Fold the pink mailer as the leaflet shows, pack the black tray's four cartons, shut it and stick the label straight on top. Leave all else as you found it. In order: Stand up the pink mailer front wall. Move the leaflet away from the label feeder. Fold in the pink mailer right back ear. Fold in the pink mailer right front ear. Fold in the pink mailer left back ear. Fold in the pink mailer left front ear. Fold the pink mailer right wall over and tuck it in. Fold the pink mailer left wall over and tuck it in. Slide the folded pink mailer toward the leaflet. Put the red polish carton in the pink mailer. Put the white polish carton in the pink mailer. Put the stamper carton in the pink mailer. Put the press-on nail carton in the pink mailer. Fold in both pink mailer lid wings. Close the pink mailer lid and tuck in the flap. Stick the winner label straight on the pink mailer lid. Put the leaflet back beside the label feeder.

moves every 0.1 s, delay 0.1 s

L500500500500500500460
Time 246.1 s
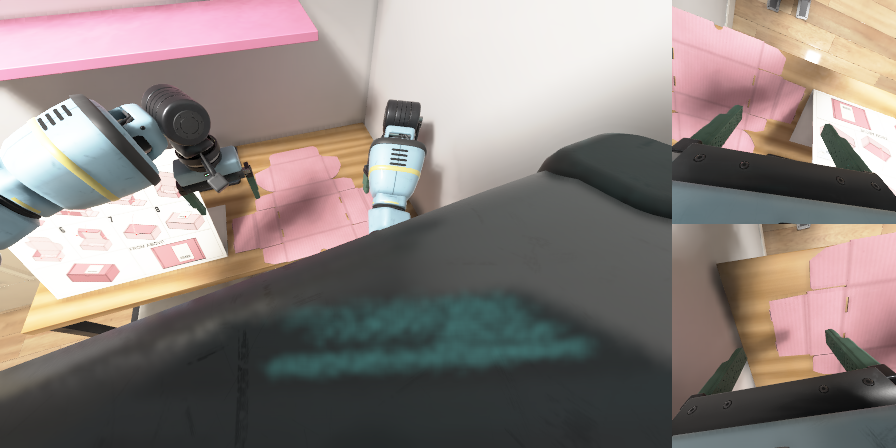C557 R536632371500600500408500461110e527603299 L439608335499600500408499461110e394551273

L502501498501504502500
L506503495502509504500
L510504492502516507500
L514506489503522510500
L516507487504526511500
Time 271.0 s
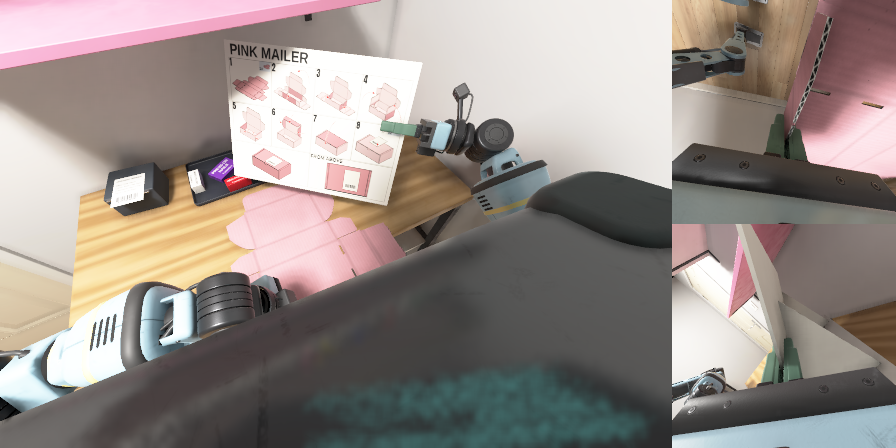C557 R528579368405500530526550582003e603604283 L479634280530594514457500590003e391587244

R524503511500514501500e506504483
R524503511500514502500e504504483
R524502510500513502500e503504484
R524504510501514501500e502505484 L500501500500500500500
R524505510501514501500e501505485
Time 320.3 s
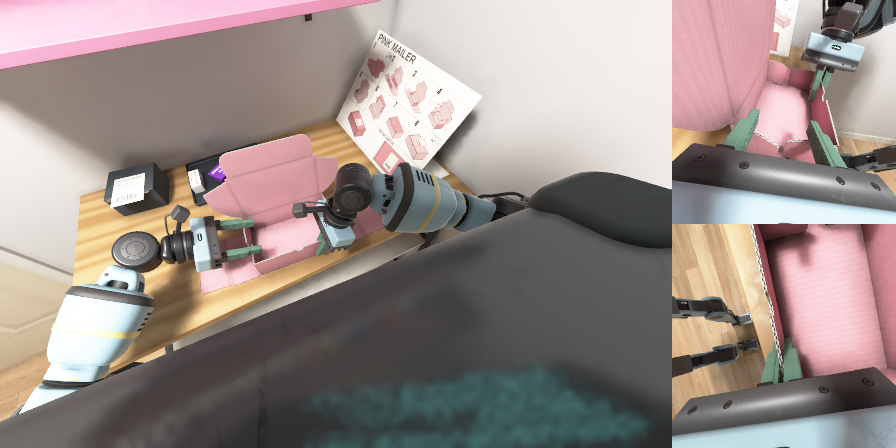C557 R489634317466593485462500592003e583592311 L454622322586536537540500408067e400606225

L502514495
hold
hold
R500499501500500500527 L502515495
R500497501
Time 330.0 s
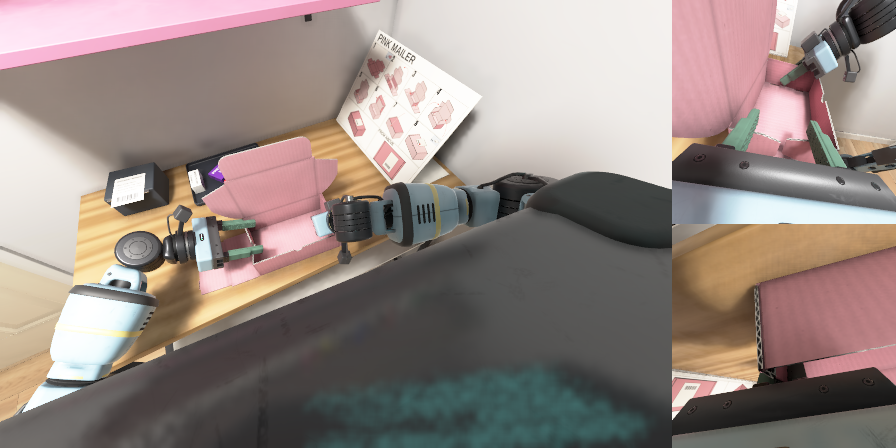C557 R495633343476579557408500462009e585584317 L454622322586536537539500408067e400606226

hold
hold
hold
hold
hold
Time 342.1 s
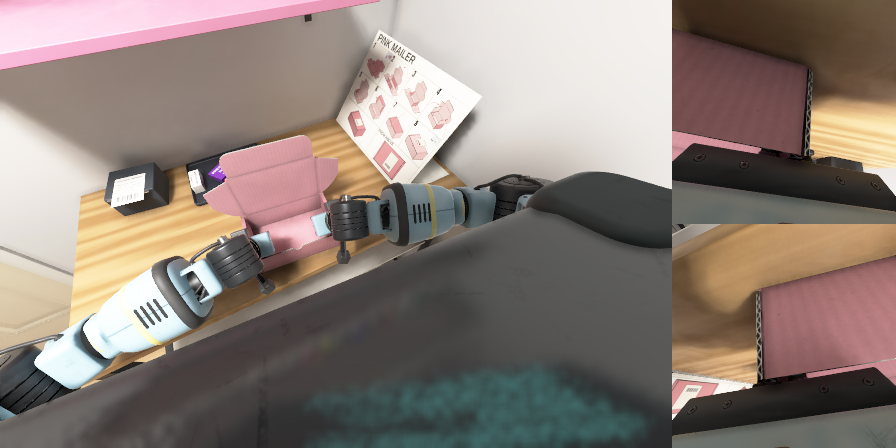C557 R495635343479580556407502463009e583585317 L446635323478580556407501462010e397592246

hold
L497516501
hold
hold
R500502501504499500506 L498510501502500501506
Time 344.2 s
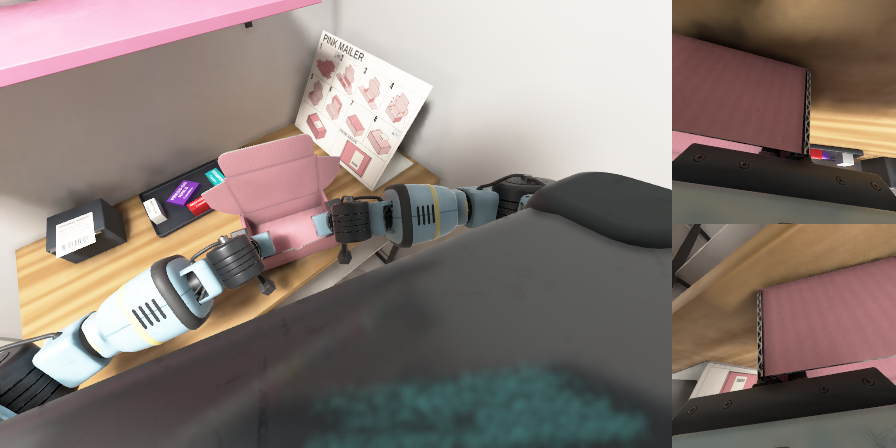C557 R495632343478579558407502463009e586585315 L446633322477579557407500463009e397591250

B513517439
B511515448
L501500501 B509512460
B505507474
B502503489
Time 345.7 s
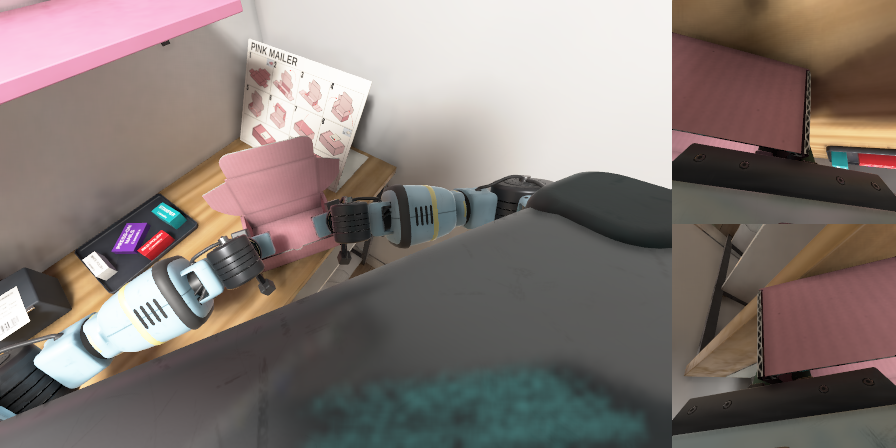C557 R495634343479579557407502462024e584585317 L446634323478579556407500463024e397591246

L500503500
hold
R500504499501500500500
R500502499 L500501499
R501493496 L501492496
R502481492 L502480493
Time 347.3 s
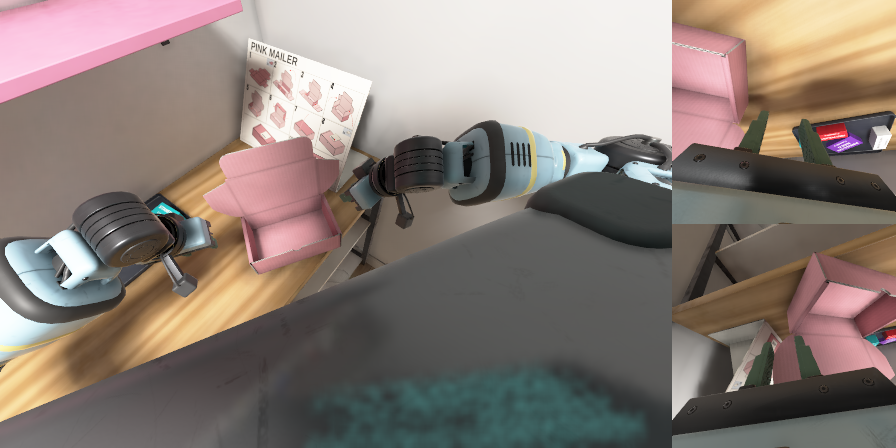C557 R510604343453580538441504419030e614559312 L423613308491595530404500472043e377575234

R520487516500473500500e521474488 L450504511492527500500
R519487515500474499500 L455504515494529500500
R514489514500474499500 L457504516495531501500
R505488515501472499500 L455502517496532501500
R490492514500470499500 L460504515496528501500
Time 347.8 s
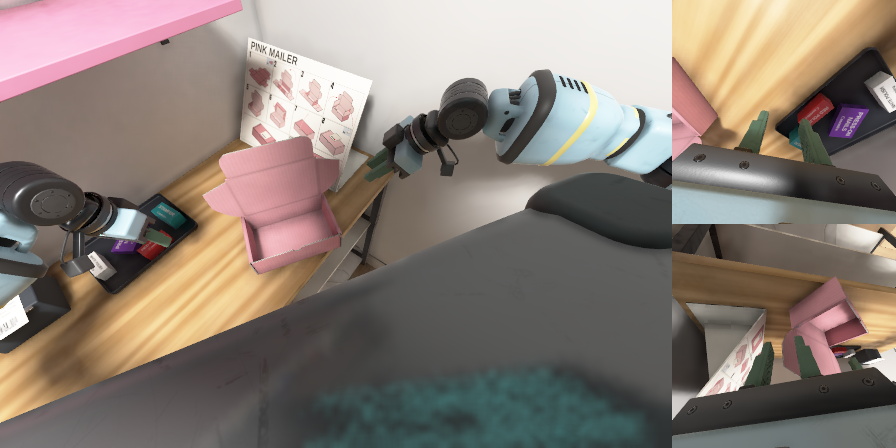C557 R520596352441580511488505401030e619550310 L396614315504598517403500525043e373567233

R472494514500470499500 L470504511497521501500
R466497512501474499500 L483503507498513501500
R470498508501480499500 L493501503
R480499504500487500500
R492500502500495500500
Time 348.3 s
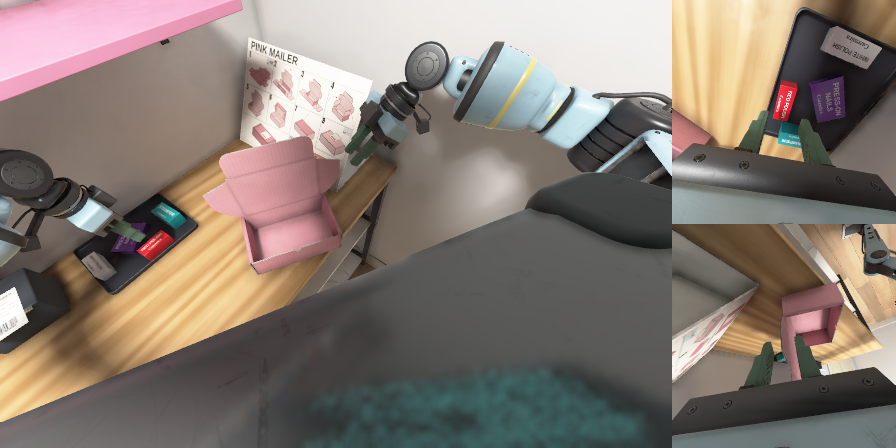C557 R506593358443581483534505406030e600554323 L385615320508599511414501550043e374565237

hold
hold
R500501500
hold
hold
hold
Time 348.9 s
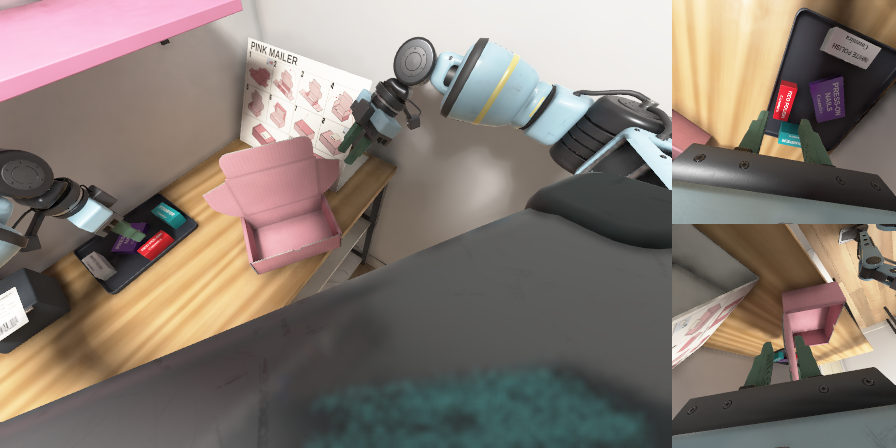C557 R505593358444581482536505407030e599554323 L385615320507599512413501550043e374565237

hold
hold
R501500499
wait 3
L501512500
L502524501
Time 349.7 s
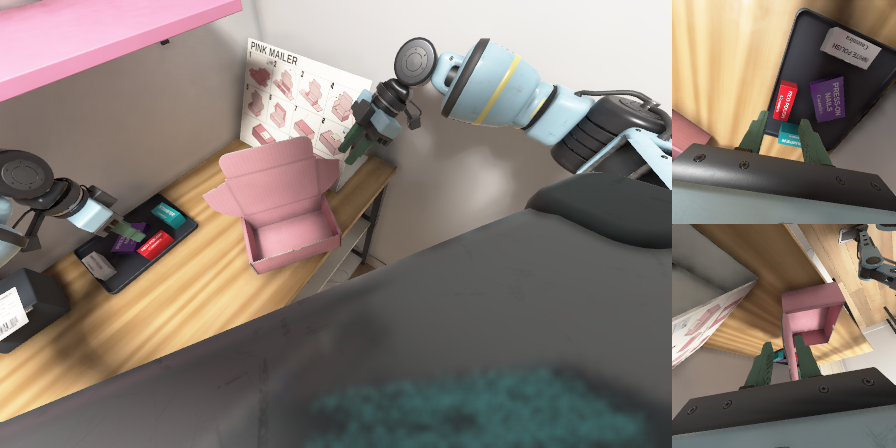C557 R505593358444581482536505407030e599554323 L385617320507599512413501550043e375566237

L502528502
L502527503
L502526503
L501522503
L501512502
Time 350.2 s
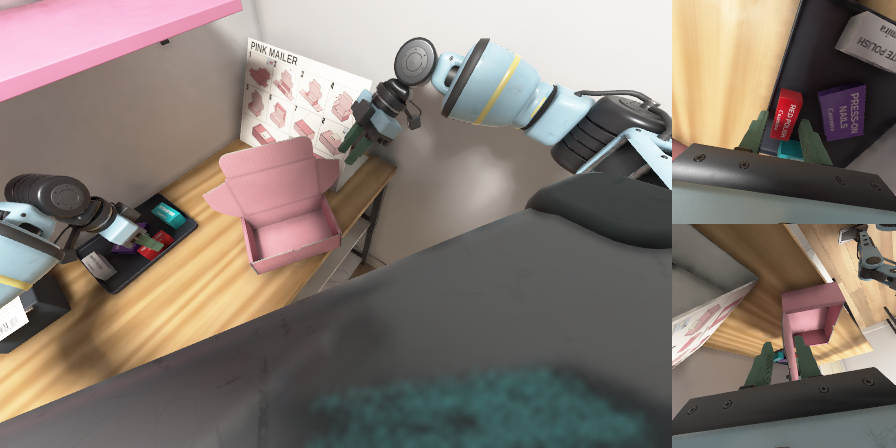C557 R505593358444581482536505407030e599554323 L386632321507599511413501550043e378572238

hold
L500501500
L500500500500500500497
L500500500
L500500500500500500497
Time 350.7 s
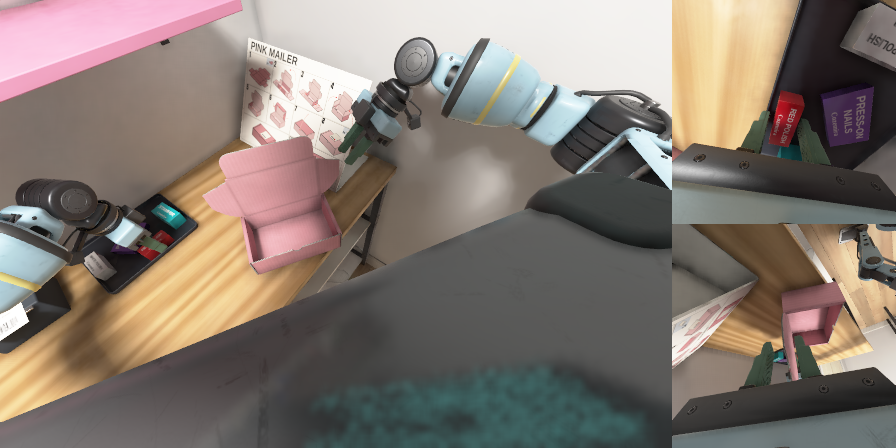C557 R505593358444581482536505407030e599554323 L386633321507599511413501550040e378572238

hold
L500500500500500500497
hold
L500500500500500500497
hold
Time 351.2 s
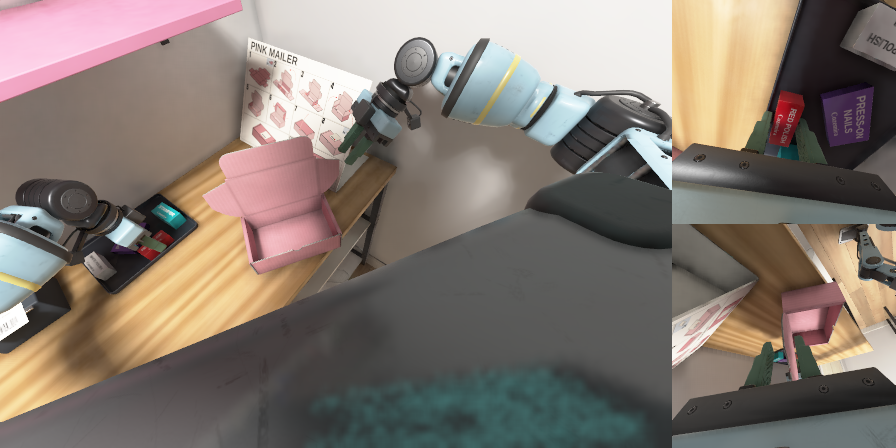C557 R505593358444581482536505407030e599554323 L386633321507599511413501550031e378572238

L500500500500500500497
hold
L500500500500500500497
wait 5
L500499500
hold
hold
hold
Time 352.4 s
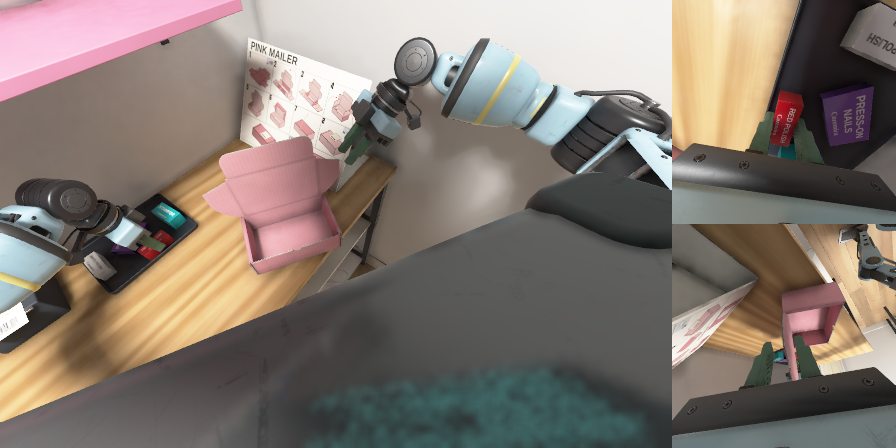C557 R505593358444581482536505407030e599554323 L386633321507599511413501550028e378572238

L500488499
L501475499500499500500e494487498
L507465497500495500500
L517464494500489500500
L531473488500479500500e498501494
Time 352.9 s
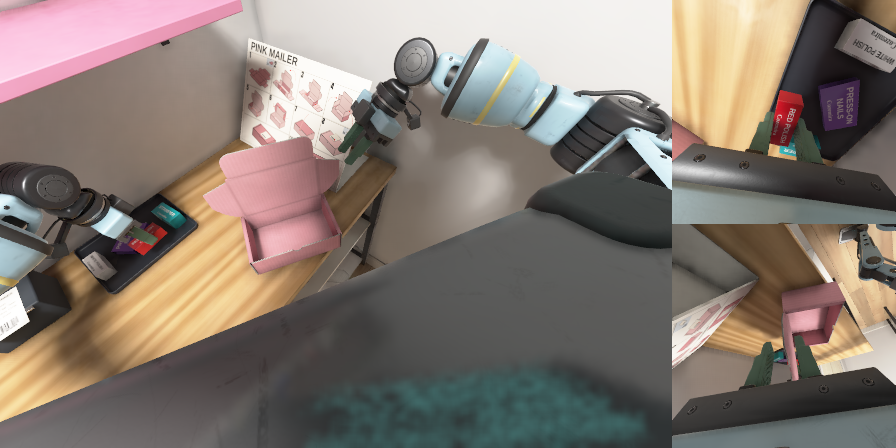C557 R505594358444581482536505407030e599555323 L390620320506599512409500542028e375567237

L543483483499470500500
L550490480499466499500
L552492481500465499500
L556493486500468499500
L560493493499472499500
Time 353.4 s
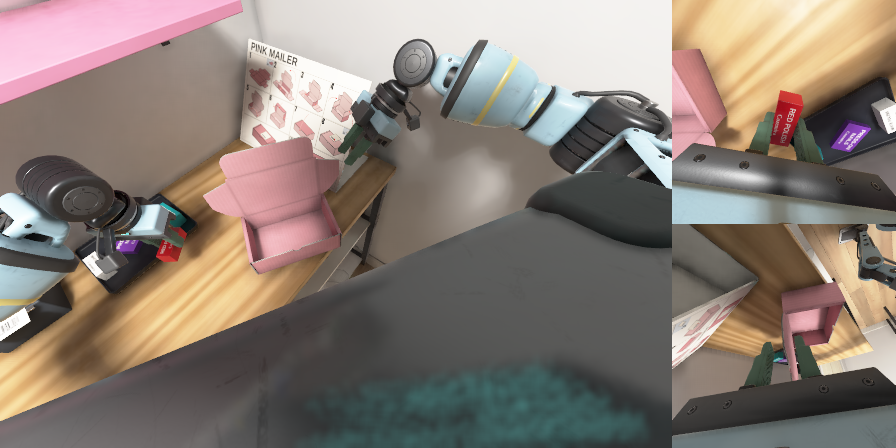C557 R505594358444581482536505407030e599555324 L417613311498599514401500484028e379573239

L563495503499480499500e529510537
L562497512499490500500e530498542
L562499518499496500500e533490545
L560499522e538492542
L560499523e545498538
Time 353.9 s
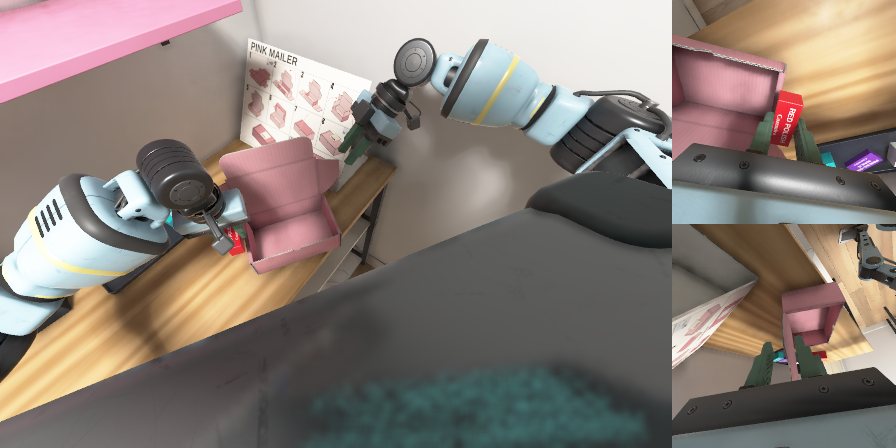C557 R505594358444581482536505407030e599555323 L451611317495599512407500464028e397573261

L560499522e549498533
L560499521e551496529
L557499521e551494525
L546499517
L532499512
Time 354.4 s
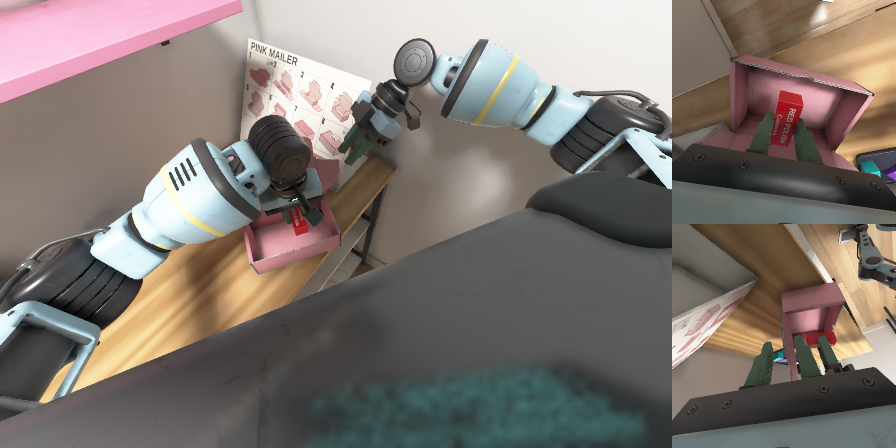C557 R505594358444581482536505407030e599555323 L482611329495599512406500465028e424571276

L516500506
L504500502
hold
hold
L500500500
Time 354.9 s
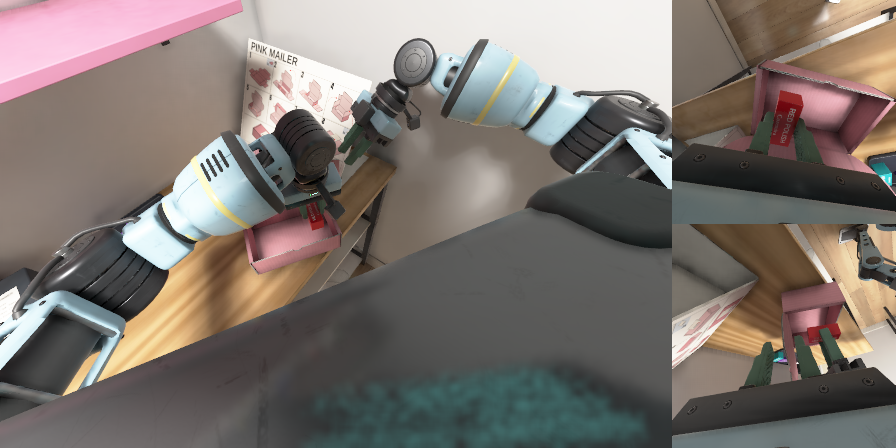C557 R505594358444581482536505407030e599555323 L486611331495599513406500465028e429570278

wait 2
L497509503500499500492
L495519506
L495529506
L497534504500500500504
L499533503
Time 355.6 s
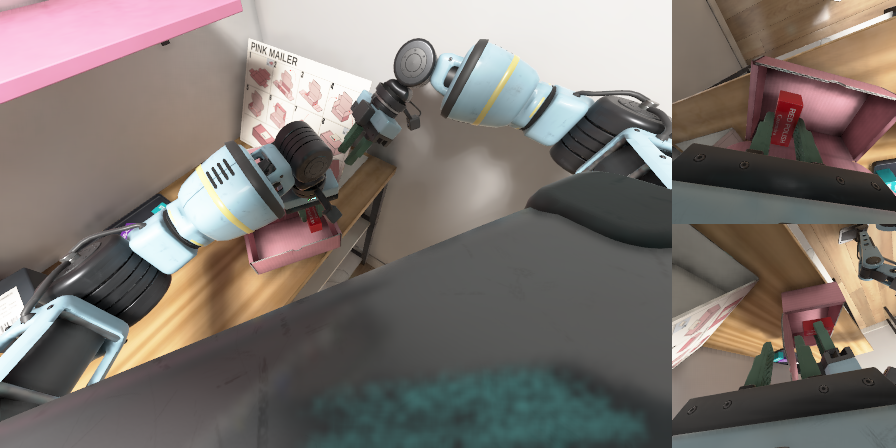C557 R505594358444581482536505407030e599555323 L484620333495599513407500464027e429575276

L499528502
L500521501
L500515501501500500510
L500508500
L500501499e498498501
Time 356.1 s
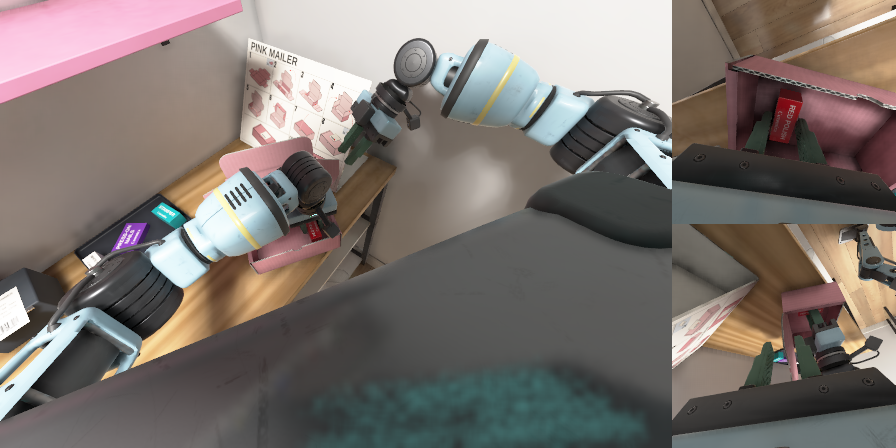C557 R505594358444581482536505407030e599555323 L484633333495599513407500464037e431579274

L500488499e496493503
L501475497e495490504
L502462495e495486506
L500454493e492483507
L485459488e481487501
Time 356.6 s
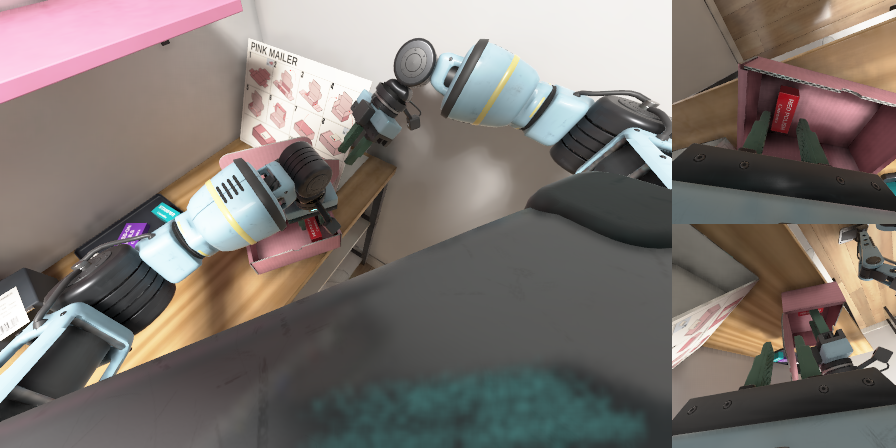C557 R505594358444581482536505407030e599555323 L485620332495599514407501464037e428573276

L468471483e467493493
L452486480e453495484
L443499478e444493477
L439503478e443495470
L438504477e448499465
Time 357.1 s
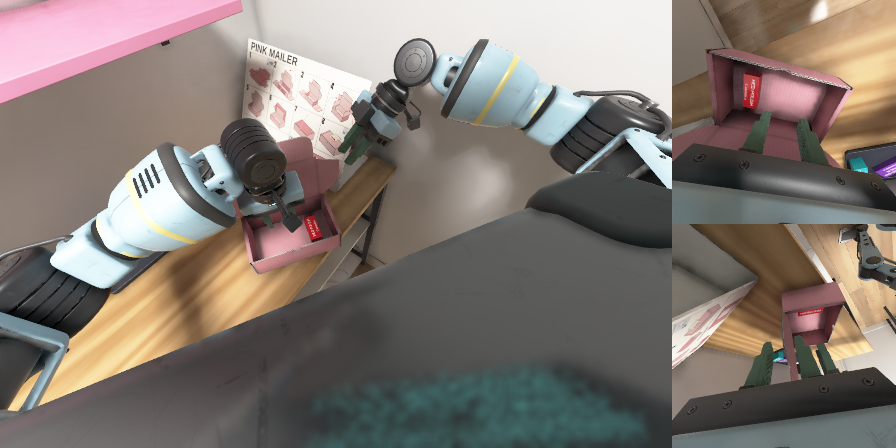C557 R505594358444581482536505407030e599555323 L462610322495599514407501464037e402569266

L438504477e452499461
L439503478
L440503479500498500500
L438504482500496500500
L437504487499492500500
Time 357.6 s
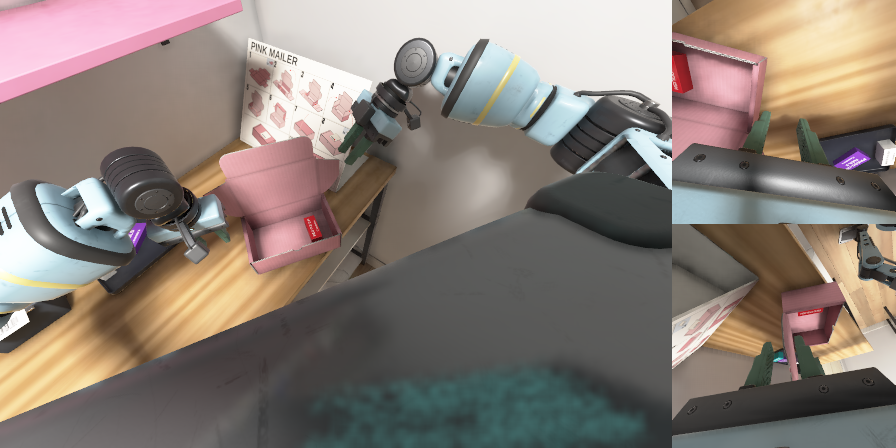C557 R505594358444581482536505407030e599555323 L429611309496599514408501462037e379568243

L435504491499489500500e478490465
L435504496500486500500e482489470
L436504499500483501500e487491475
L437504499500483501500
L436503499500483500500
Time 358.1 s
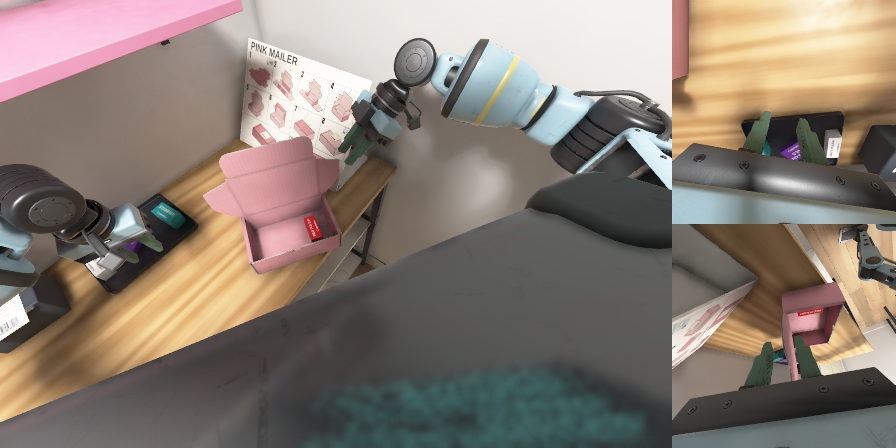C557 R505594358444581483536505407030e599554323 L393614306492599511420501440037e370563227

L438504499500484500500
L441504499500485500500
L455503499500488500500
L469502500500491501500
L485500500
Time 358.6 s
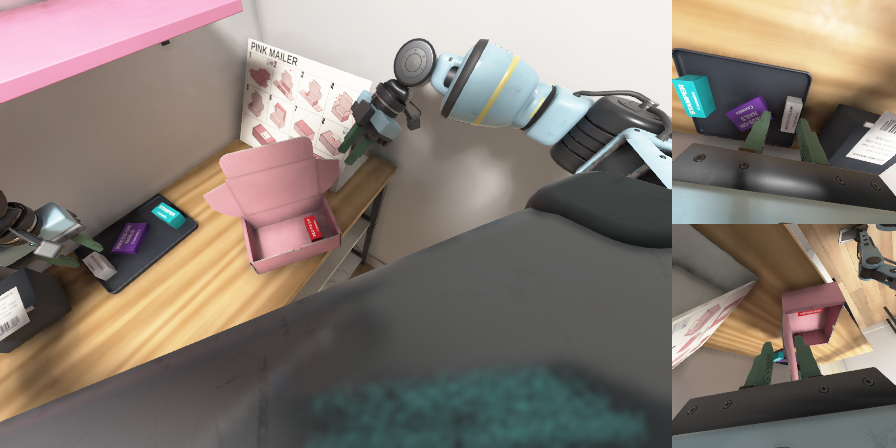C557 R505594358444581482536505407030e599555323 L363616305490599509439501421037e368562224

L496500500
hold
hold
hold
L499512500500500500506
L497523500e501505500
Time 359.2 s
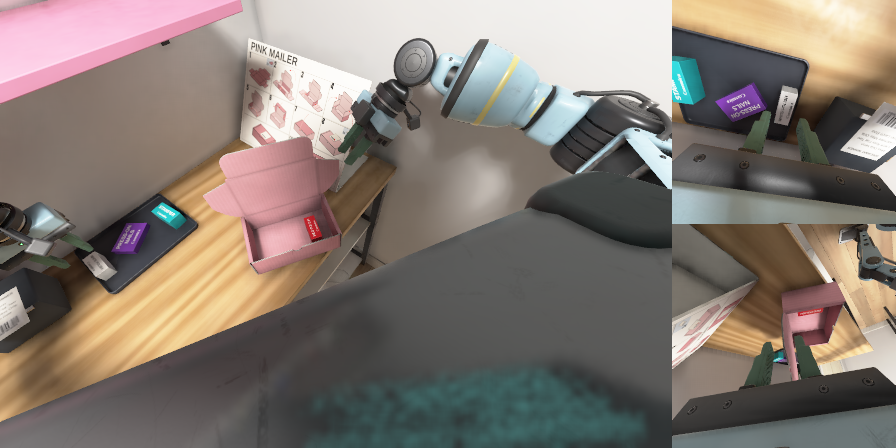C557 R505594358444581482536505407030e599555323 L360616305489599509441500419038e369563224

L496528500e502506501
L496527501
L497525502
L498522502
L499513501
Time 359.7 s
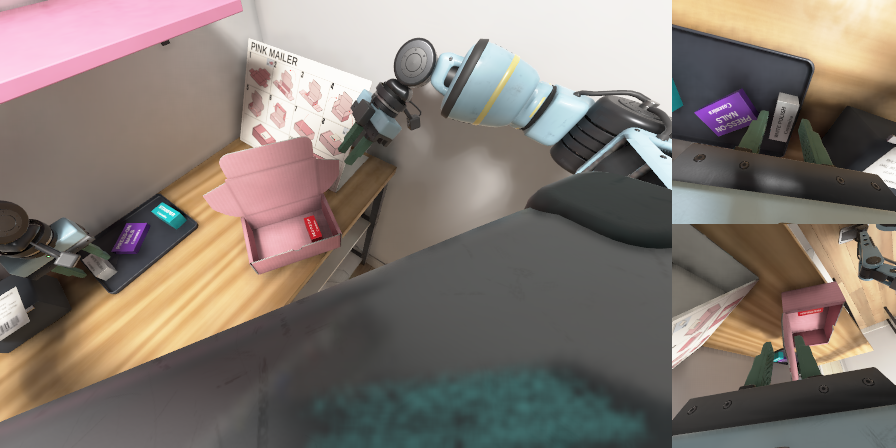C557 R505594358444581482536505407030e599555323 L359631306489599508441500420043e370567225

hold
L500500500
L500500500500500500497
hold
L500500500500500500497
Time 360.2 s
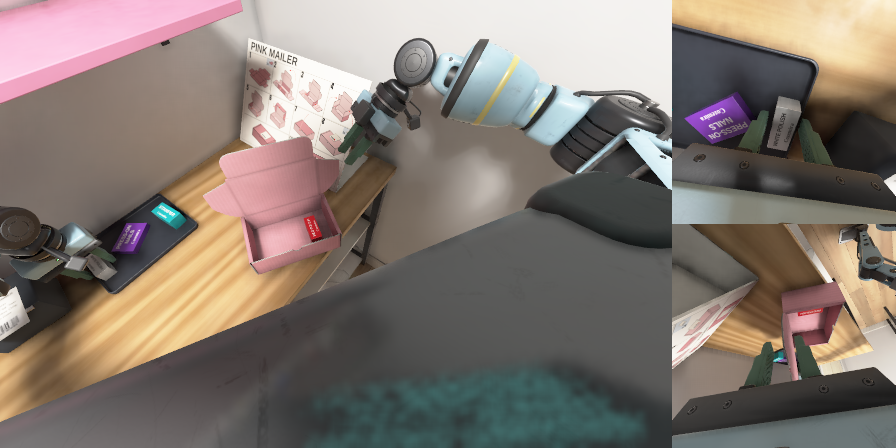C557 R505594358444581482536505407030e599555323 L358633306489599508441500420040e371568225

hold
L500500500500500500497
hold
L500500500500500500497
hold
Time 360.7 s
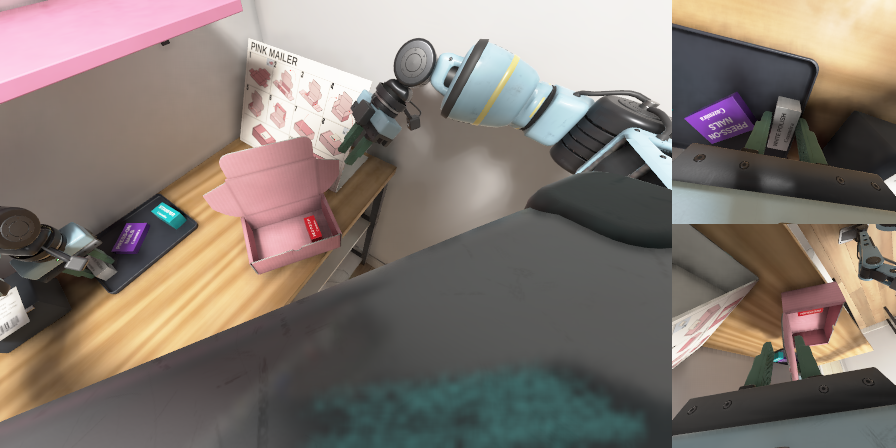C557 R505594358444581482536505407030e599555323 L358633306489599508441500420031e371568225

L500500500500500500497
hold
L500500500500500500497
hold
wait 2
L500489500
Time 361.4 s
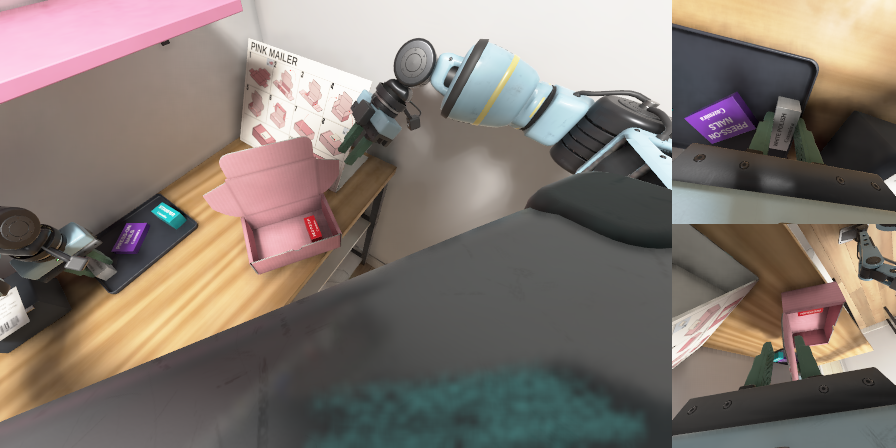C557 R505594358444581482536505407030e599555323 L358633306489599508441500420028e371568225

L501477500
L507466500500502500500
L517464500500504500500
L535472501500509500500
L552485500500513500500e500497502
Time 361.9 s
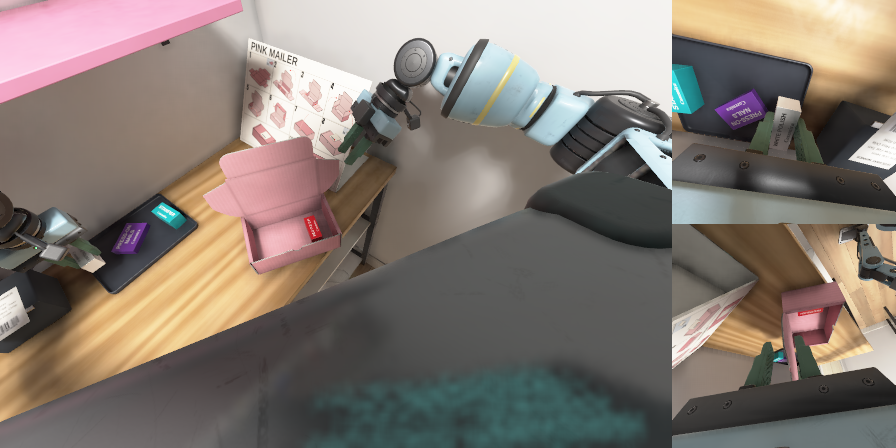C557 R505594358444581482536505407030e599555323 L367617306490599509435500424028e369563224

L560493500500515500500e502500506
L562493501500516500500e504503511
L563494501500516500500e507506516
L562494501500515499500e509506520
L562494502499515499500e512506524
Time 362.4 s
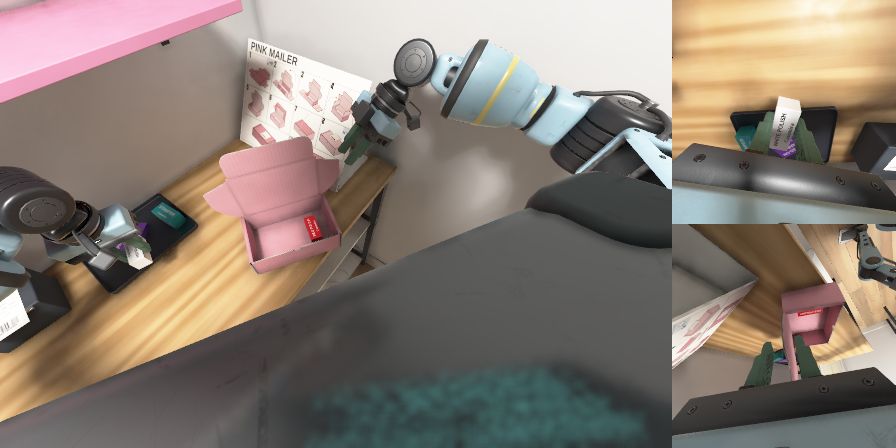C557 R505594358444581482536505407030e599555323 L401614306493599512416501447028e371565231

L561495503499514500500e515507529
L562495507500511500500e520507534
L561497510500508500500e525508537
L560497515500505499500e531506540
L560499517
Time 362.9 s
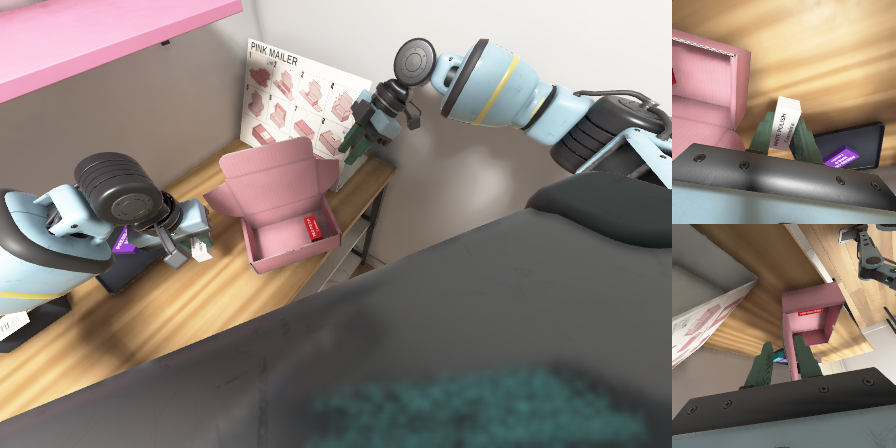C557 R505594358444581482536505407030e599555323 L435612311495599513407500463028e384569250

L559498519
L559499520
L556499520
L553499518
L542499513e534496522
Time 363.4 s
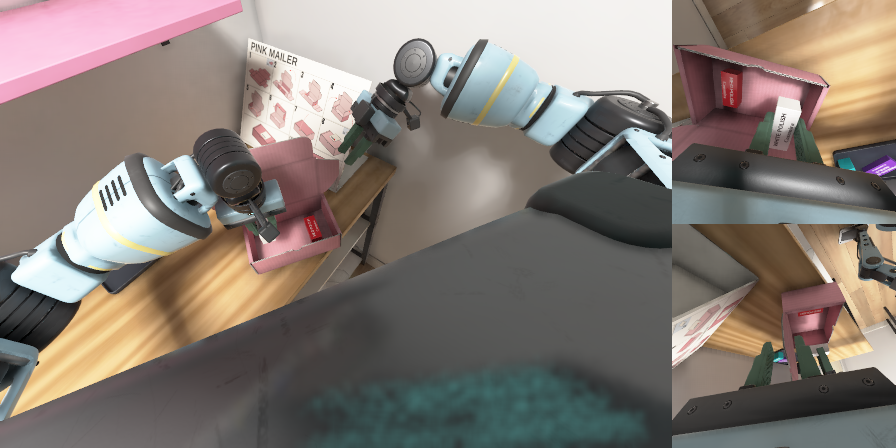C557 R505594358444581482536505407030e599555323 L466611322495599513407500463028e408571270

L528499509
L513499505
hold
hold
hold
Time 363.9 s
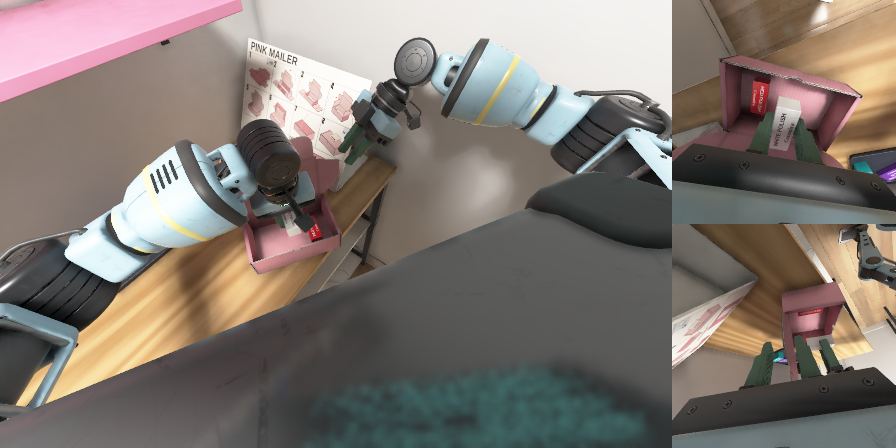C557 R505594358444581482536505407030e599554323 L474611324496599513407501463028e415569273

hold
L499509503500500500492
L498520505
L498529505
L499533504500500500504
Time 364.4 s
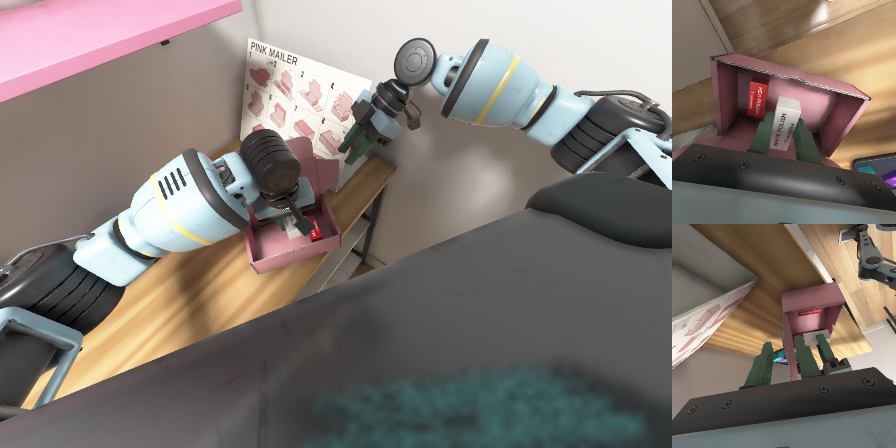C557 R505594358444581482536505407030e599555323 L473618326495599513407500463027e415572272

L499533503
L499528503
L500521501
L500516500500500500510
L500508500
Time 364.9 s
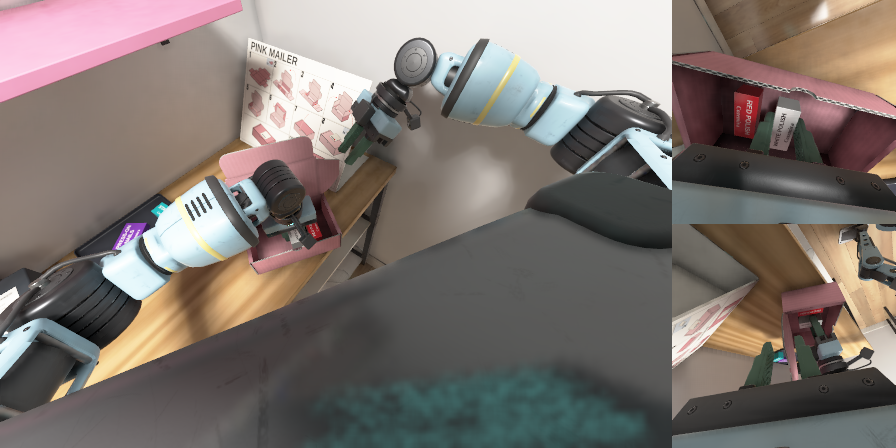C557 R505594358444581482536505407030e599554323 L473632327495599513407500464037e417579270

L500500500
L500488498e496492502
L501475497
L502461495
L499454492
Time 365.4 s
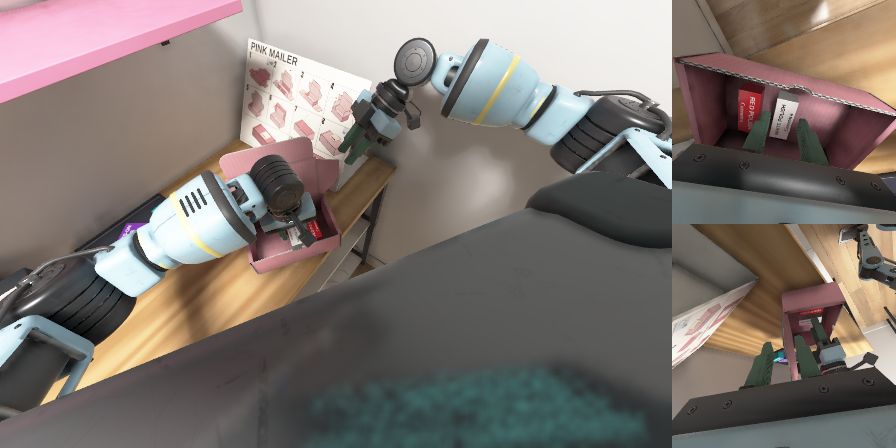C557 R505594358444581482536505407030e599555323 L474623326496599513407501463037e416575271

L484459488
L466472484500500500500
L450488481e456494477
L440499480e450496468
L438503479e452498461
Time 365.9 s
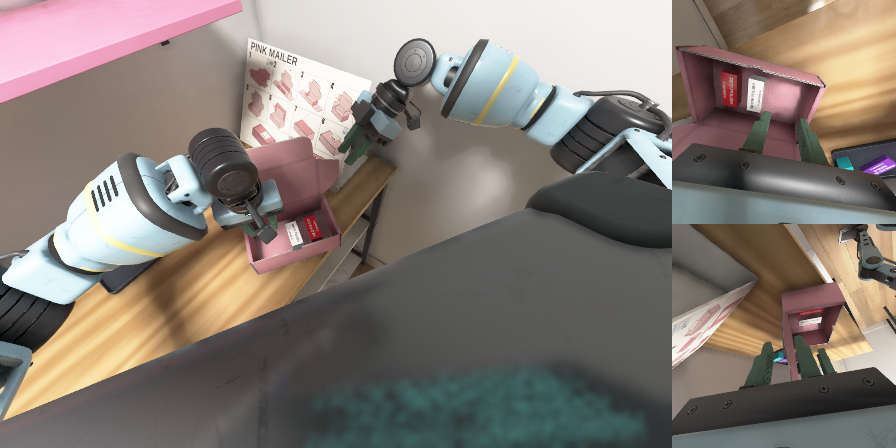C557 R505594358444581482536505407030e599555323 L453610317496599513407501463037e396570262

L439504480e457497458
L438504482500499501500e461495457
L437505487500496501513e467494459
L439504504501489501500
L442505522502483502500
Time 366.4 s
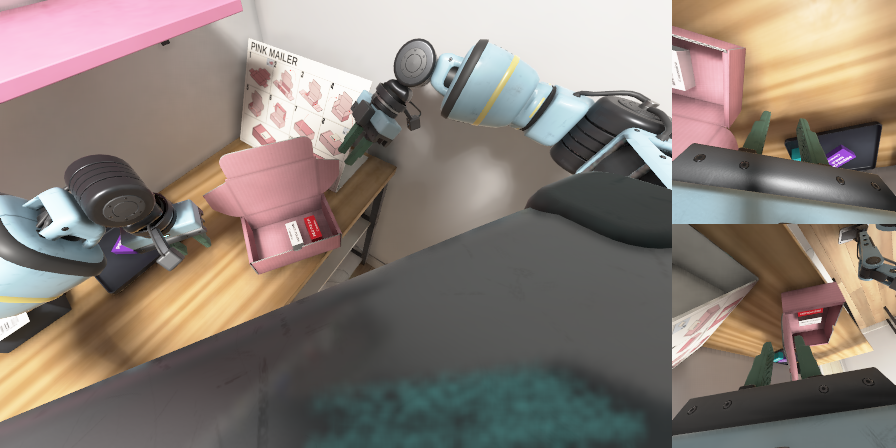C557 R505594358444581483536505407030e599555324 L419612310494599514410501456050e377567241

L450507537502478502500
L457506547503474503500
L461506550503473503500
L464505547503475503500e521493532
L472504538503480503500
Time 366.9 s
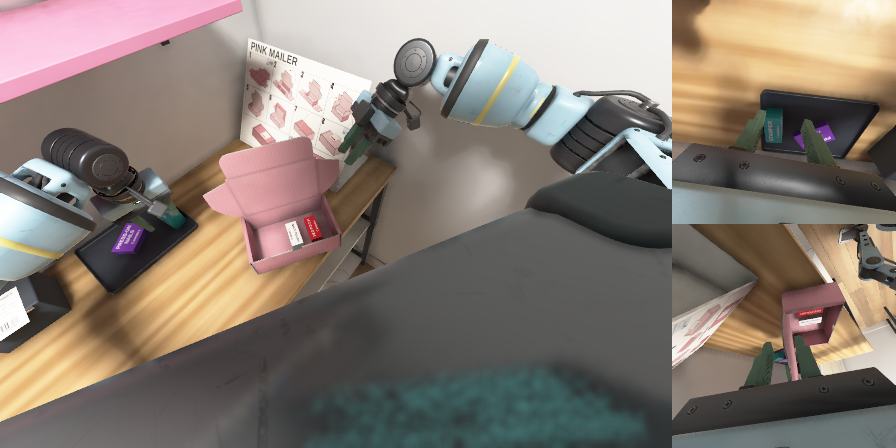C557 R505594358444581482536505407030e599555323 L394616333483598513439500421050e384566252

L482502526502487502500
L491501514502493501500
hold
L501500501
hold
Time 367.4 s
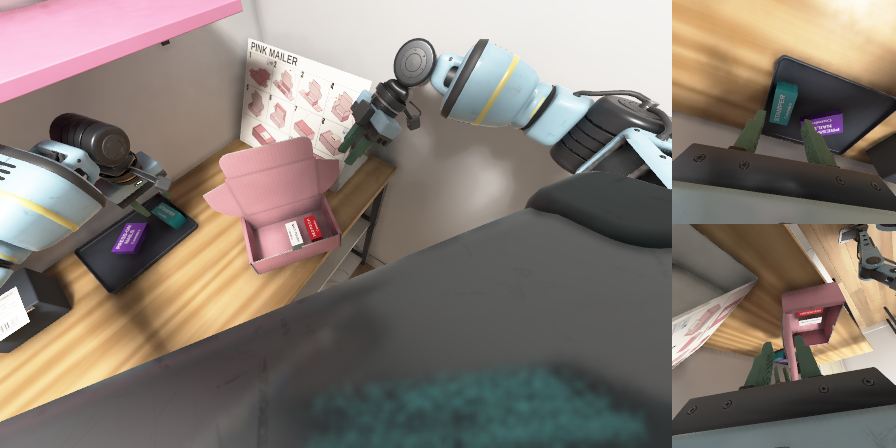C557 R505594358444581482536505407030e599555323 L389616341480597513450501414050e389564258

hold
hold
L498511503
L496523505
L495528505
L494526505
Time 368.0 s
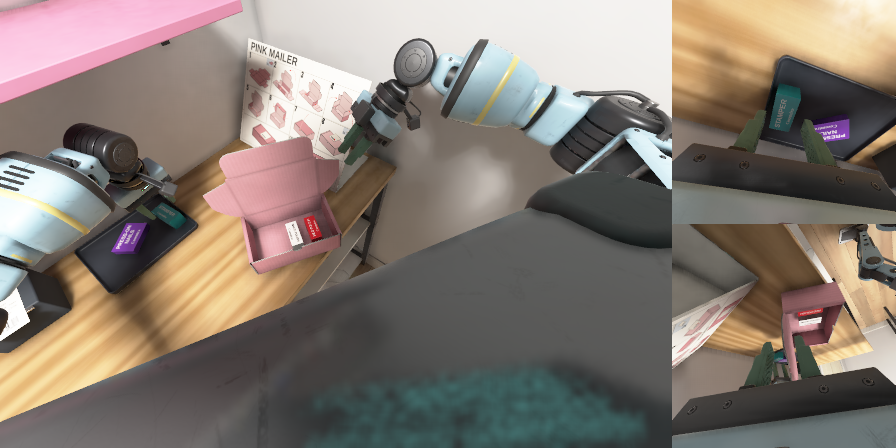C557 R505594358444581482536505407030e599555323 L387624342480597513450501414050e391567259

L494525504
L495522503
L498513501
hold
L500500500500499500500
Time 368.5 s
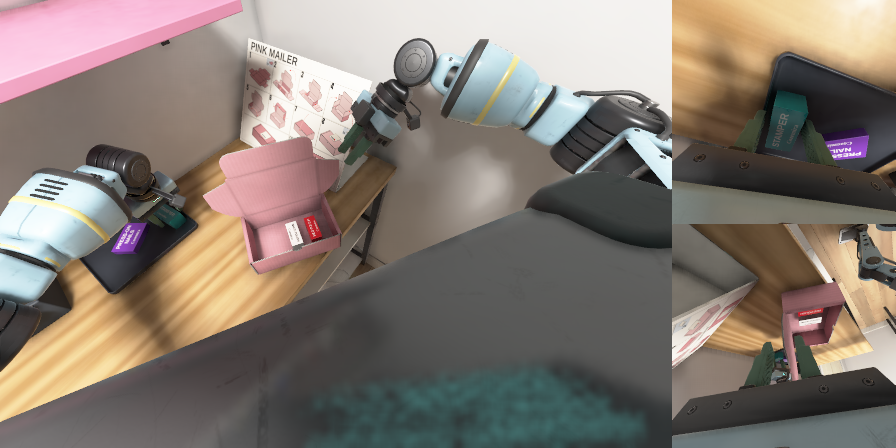C557 R505594358444581482536505407030e599555323 L385633343480597513450501414050e394570260

L500500500500499500497
hold
L500500500500500500497
L500500500
L500500500500500500497
